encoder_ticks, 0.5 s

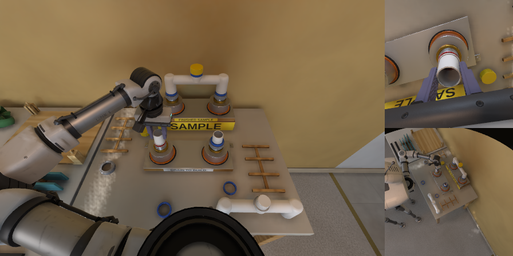R joints -86 95 83 121 -97 -94 -39, 612 177 948, 0 1 -100, -5 100 1, 37. Torso joints 631. Base. Camera 248 9 1420, 66 8 -75, 11 -99 0
1069,3123,2992,3427,945,980,1610,37,631,0,0,2048

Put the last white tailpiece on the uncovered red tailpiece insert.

1069,3119,2998,3428,952,983,1609,33,631,0,0,2048
